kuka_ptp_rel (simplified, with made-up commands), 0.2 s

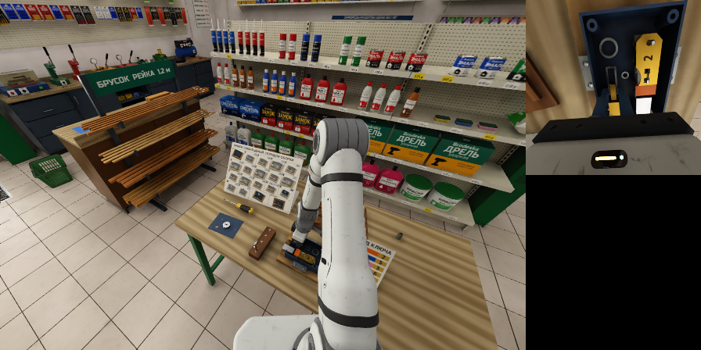R joints 4 43 125 2 11 116, 475 -29 40, 1 1 -100, -84 54 0, 17. Torso joints 602. Base. Camera 9 148 824, 77 -2 -64, -3 -100 0

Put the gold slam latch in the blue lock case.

PTP_REL {A1 0.00, A2 -3.64, A3 0.83, A4 -0.41, A5 2.78, A6 -0.10}
GRIP(16.3)
